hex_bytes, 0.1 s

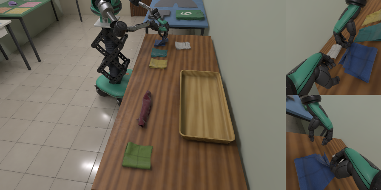R 168 815 1768, 19 98 10, 85 -22 47, 0, tips 15 44 121, 21 57 124, 4 57 124, -12 54 122, -28 55 109. L 185 818 1892, 15 98 -14, -71 21 67, 35, tips 15 -22 124, 21 -72 125, 4 -72 125, -12 -73 122, -28 -75 110. Base. Camera 1680, -2 66 75, 100 3 0

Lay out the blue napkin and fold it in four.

80B7F67E6800800800FFF800800800800800800800800800800800800800800800800800800800800800A1E800800800800800800800800800800800800800800800800800800
